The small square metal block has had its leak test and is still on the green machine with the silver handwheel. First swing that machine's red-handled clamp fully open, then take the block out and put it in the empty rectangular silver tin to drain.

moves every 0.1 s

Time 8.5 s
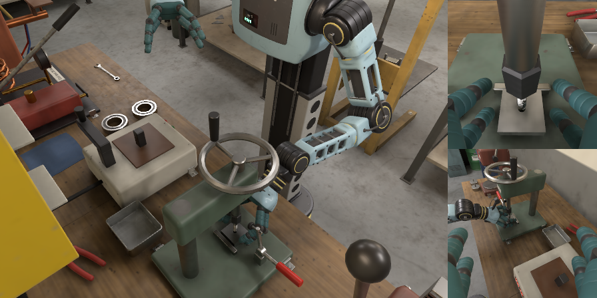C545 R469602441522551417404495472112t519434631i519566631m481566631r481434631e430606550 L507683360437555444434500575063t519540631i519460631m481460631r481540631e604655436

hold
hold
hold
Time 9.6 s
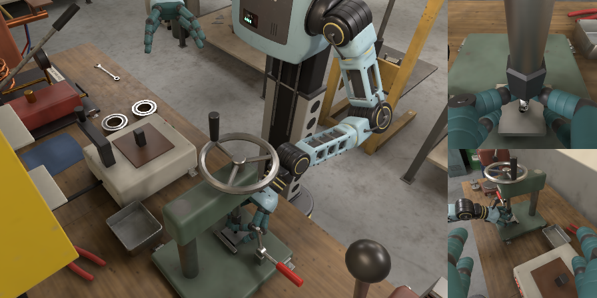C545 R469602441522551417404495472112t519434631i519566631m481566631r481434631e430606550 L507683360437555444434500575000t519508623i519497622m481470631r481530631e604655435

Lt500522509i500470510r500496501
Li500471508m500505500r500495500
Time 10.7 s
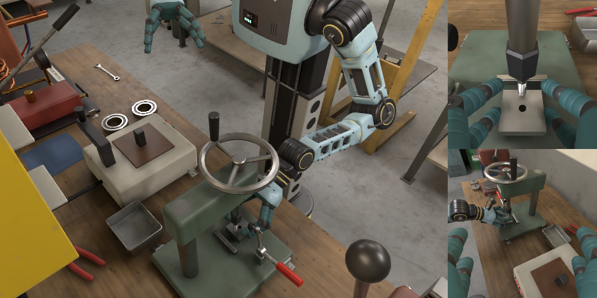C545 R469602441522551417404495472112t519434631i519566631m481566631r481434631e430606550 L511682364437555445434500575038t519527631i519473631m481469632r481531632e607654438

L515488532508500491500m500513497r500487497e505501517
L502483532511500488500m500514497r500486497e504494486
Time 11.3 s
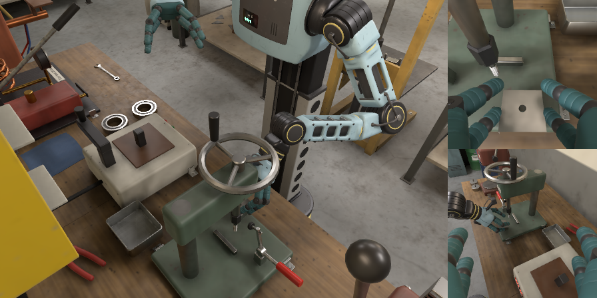C545 R469602441522551417404495472112t519434631i519566631m481566631r481434631e430606550 L509676376450573455433500574038t519527631i519473631m481470632r481531632e609650428

L450483511510499488500m500517496r500483496e434506456
L437484506508500491500e426498451
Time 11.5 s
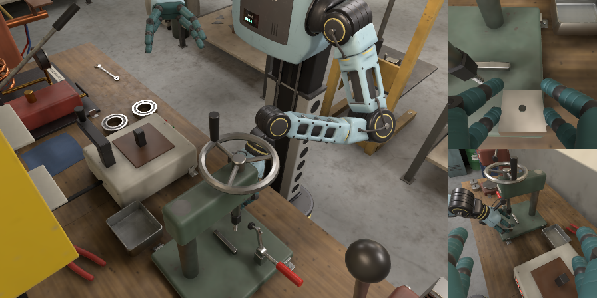C545 R470602441522551417404495472112t519434631i519566631m481566631r481434631e430606550 L500674378455579459433500574038t519527631i519473631m481470632r481531631e599651422

L432485501506500493500m500518495r500482495e428486450
L431488495r500481495e433478455
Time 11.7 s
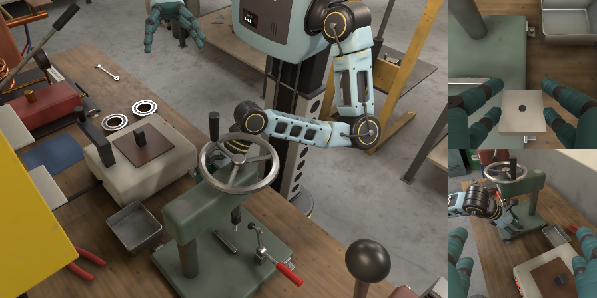C545 R469602441522551417404495472112t519434631i519566631m481566631r481434631e430606550 L489672378458582461433501574038t519527631i519473632m481470631r481530631e587650414

L432491491m500519495e436473461
L432494487r500480495e439469468
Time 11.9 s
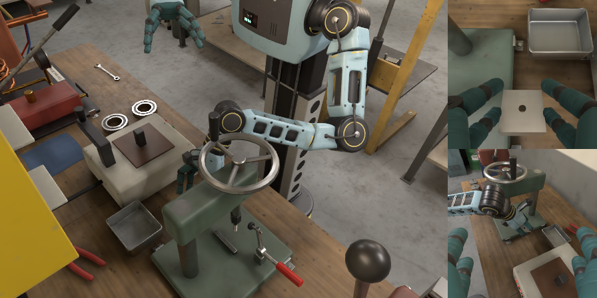C545 R469602441522551417404495472112t519434631i519566631m481566631r481434631e430606550 L478671376459583462433501574038t519527631i519473631m481470631r481530631e576646407

L433496484m500520495e439466475
L433498482m500521494r500479494e439462481
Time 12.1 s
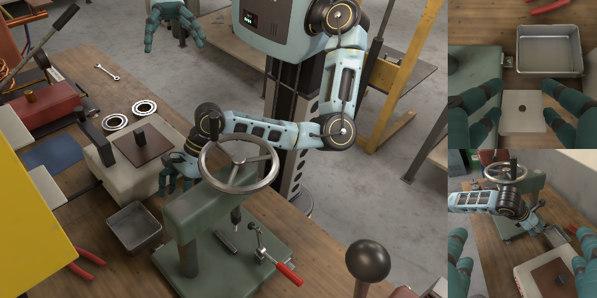C545 R469602441522551417404495472112t519434631i519566631m481566631r481434631e430606550 L466671374460583462433501574038t519527631i519473631m481470631r481530631e566641403

L435500480500500501500e439463490
L439502478m500522494r500478494e440464498
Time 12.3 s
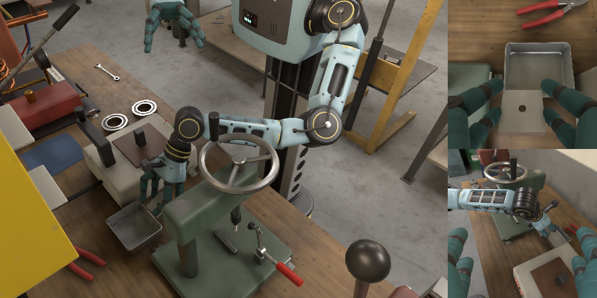C545 R469602441522551417404495472112t519434631i519566631m481566631r481434631e430606550 L456672370460583462433501574038t519527631i519473631m481470631r481530631e556635400

L445503479500500502500e443469507
L458503483500500502500m500523494r500477494e454476511
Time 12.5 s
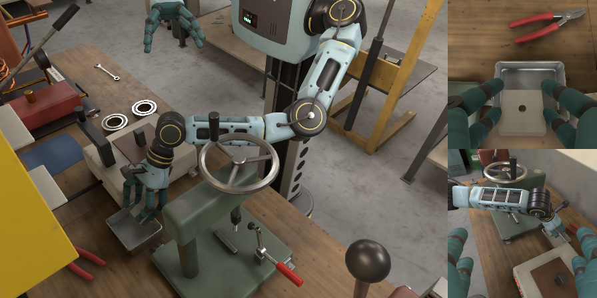C545 R469602441522551417404495472112t519434631i519566631m481566631r481434631e430606550 L446673367460583462432501574038t519527631i519473631m481470631r481530631e546630401

L472502488m500523493e467482510
L485501494m500524493r500476493e481489506
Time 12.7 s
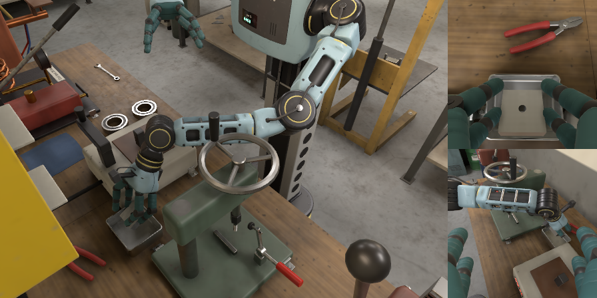C545 R469602441522551417404495472112t519434631i519566631m481566631r481434631e430606551 L442673365460583462432501574038t519527631i519473632m481470631r481530631e540626403

Lr500475493
L499499500500500501500m500525493
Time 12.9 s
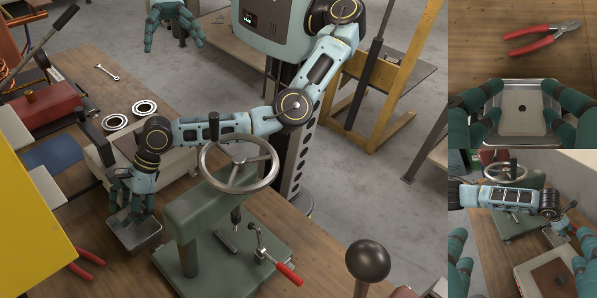C545 R469602441522551417404495472112t519434631i519566631m481566631r481434631e430606551 L441673365459583462432501574038t519527631i519473631m481470631r481530631e538625403

Lm500525492r500474492
Lm500526492
Lt500502500i500498500m500525492r500475493
L501503500t500503500i500497500m500523493r500476493
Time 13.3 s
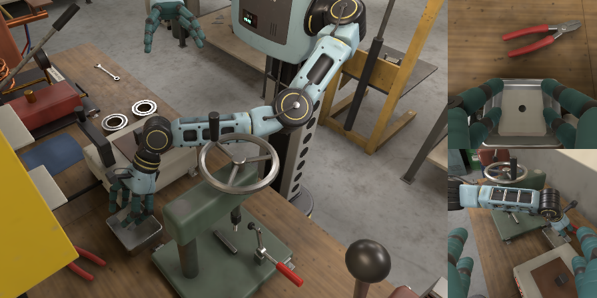C545 R469602441522551417404495472112t519434631i519566631m481566631r481434631e430606551 L441673365459583462432500574039t519527631i519472631m481470631r481530631e538625403

L501509500t500503500
L500519500r500477493
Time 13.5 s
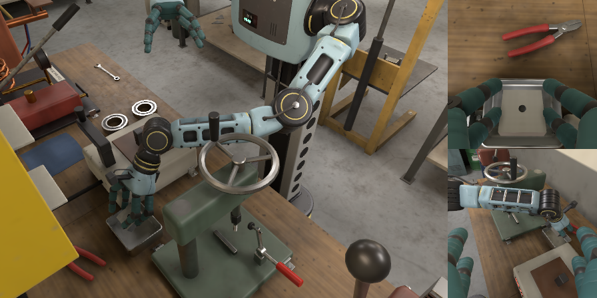C545 R469602441522551417404495472112t519434631i519566631m481566631r481434631e430606551 L441674364459583462432500574043t519530631i519471631m481470631r481530631e538625403

L500528500
L500531500
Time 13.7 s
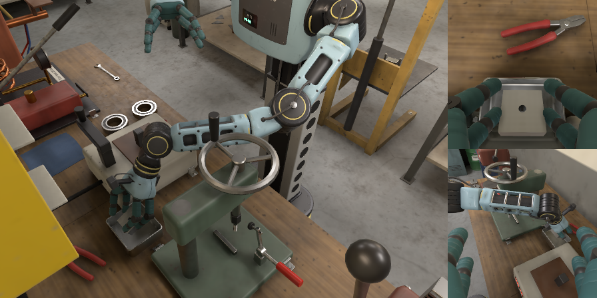C545 R469602441522551417404495472112t519434631i519566631m481566631r481434631e430606550 L440679364459583462432500574044t519530631i519470631m481470631r481530631e537626405

L501529500e491501508
L501522501
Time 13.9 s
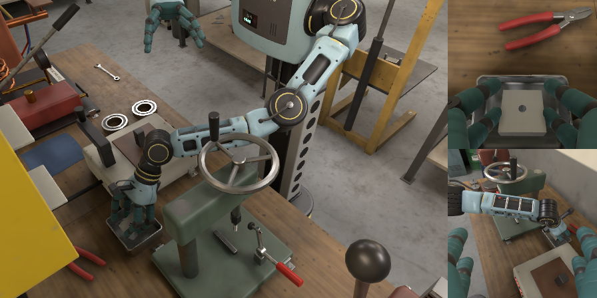C545 R469602441522551417404495472112t519434631i519566631m481566631r481434631e430606550 L440684364459583462432500574044t519530631i519470631m481470631r481530631e536627406

L502517501m500522493
L502511501
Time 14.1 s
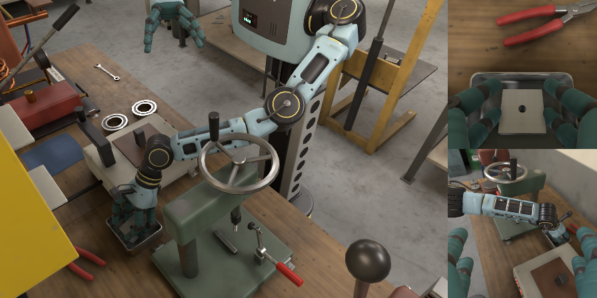C545 R469602441522551417404495472112t519434631i519566631m481566631r481434631e430606550 L440687364459583462432500574044t519530631i519470631m481470631r481530631e535627407

hold
hold
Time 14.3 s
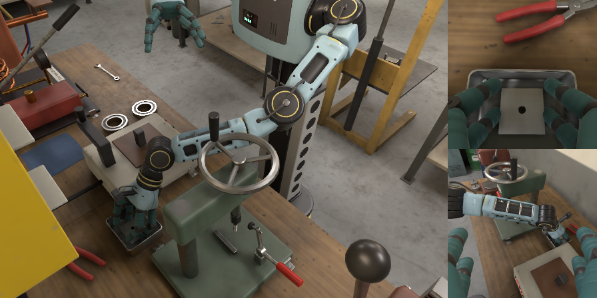C545 R469602441522551417404495472112t519434631i519566631m481566631r481434631e430606551 L440688364459583462432500574044t519530631i519470631m481470631r481530631e535627407

L501501500
Lr500478493
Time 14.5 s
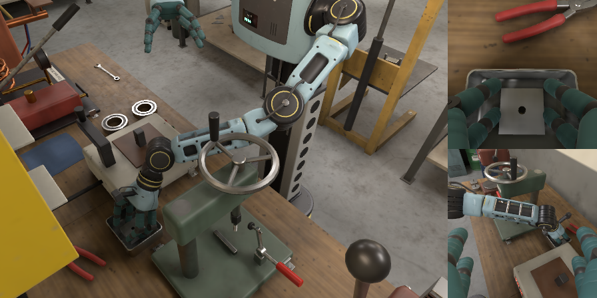C545 R469602441522551417404495472112t519434631i519566631m481566631r481434631e430606550 L440689364459583462432500574044t519530631i519470631m481470631r481530631e535627408

hold
Lt500507500i500493500m500516495r500484495
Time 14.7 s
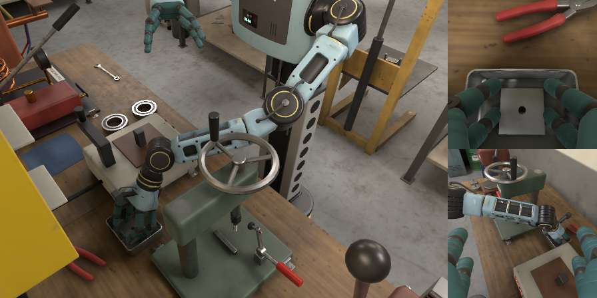C545 R469602441522551417404495472112t519434631i519566631m481566631r481434631e430606550 L440689364459583462432500574044t519530631i519470631m481470631r481530631e535627408

Lm500515495r500486495
Lm500514496r500487496
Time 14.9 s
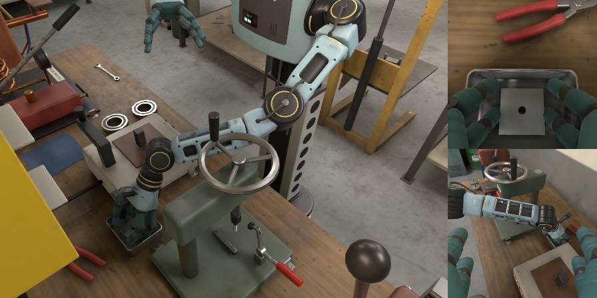C545 R469602441522551417404495472112t519434631i519566631m481566631r481434631e430606550 L440689364459583462432500574053t519535631i519466632m481469630r481530630e535627408

Lm500513497r500488497
Lm500511497r500489498
Lm500510498r500490498
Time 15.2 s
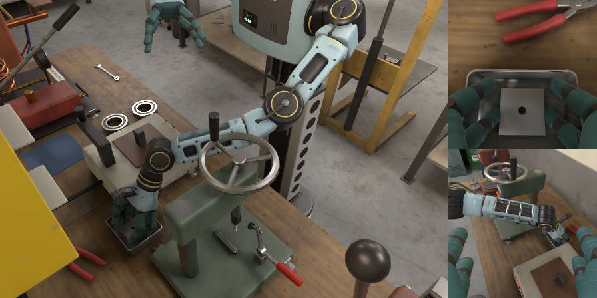C545 R469602441522551417404495472112t519434631i519566631m481566631r481434631e430606550 L440689364459583462432500574057t519537631i519463631m481469630r481531630e535627408

Lm500509498r500491499
Lm500508499r500492499
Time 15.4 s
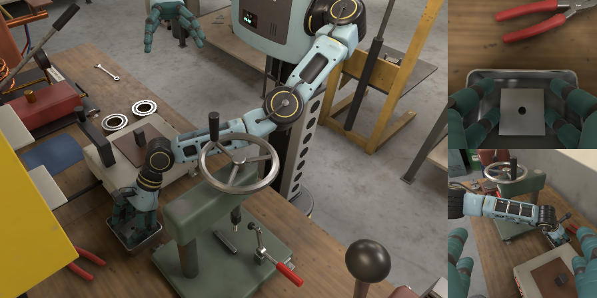C545 R469602441522551417404495472112t519434631i519566631m481566631r481434631e430606551 L440689364459583462432500574057t519537631i519463631m481469630r481531630e535627408

Lm500507499r500493499
Lm500506500r500494500
Lm500505500r500495500
Lm500504500r500497500
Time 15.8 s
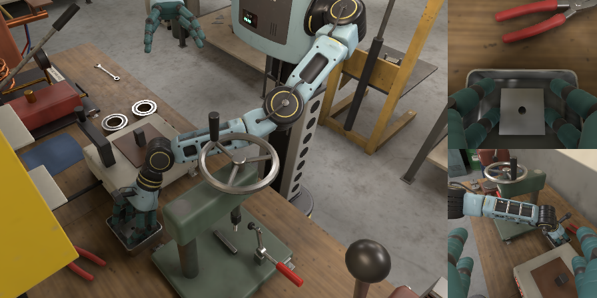C545 R469602441522551417404495472112t519434631i519566631m481566631r481434631e430606551 L440689364459583462432500574057t519537631i519463631m481468631r481532631e535627408

Lm500503500r500498500
Lm500502500r500499500
Lm500501500r500499500
Lm500499500r500501500
Lr500501500
Lm500498500r500502500
Lm500497500r500503500
Lm500496500r500504500
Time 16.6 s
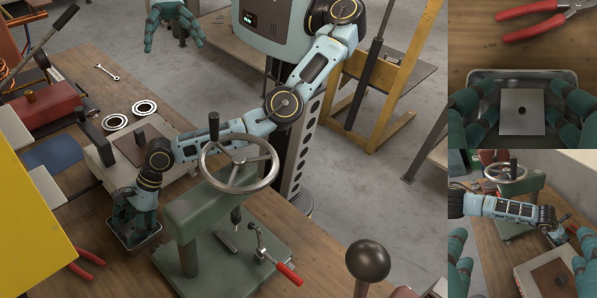C545 R469602441522551417404495472112t519434631i519566631m481566631r481434631e430606550 L440689364459583462432500574057t519537631i519463631m481466631r481534631e534627408

hold
hold
hold
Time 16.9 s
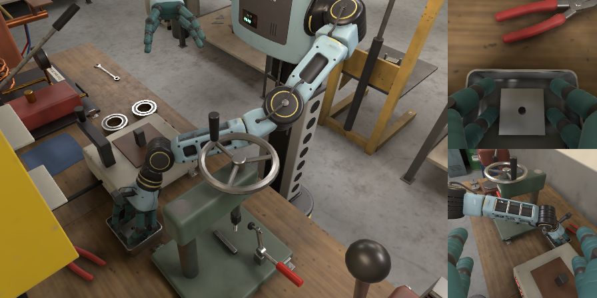C545 R469602441522551417404495472112t519434631i519566631m481566631r481434631e430606550 L440689364459583462432500574057t519537631i519463631m481464631r481536631e535627408

L502494501
L502487501
